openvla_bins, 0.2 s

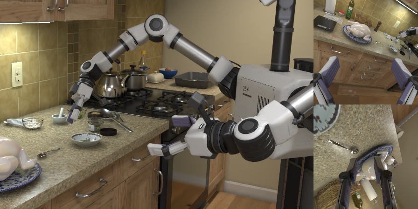R -315 50 1653, -25 84 -48, 53 -29 -79, 32. L 12 67 982, -80 0 59, 50 -53 68, 96. Camera 554, 4 -97 -22

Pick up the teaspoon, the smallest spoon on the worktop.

120 134 131 144 107 136 86 128 128 128 128 128 128 255
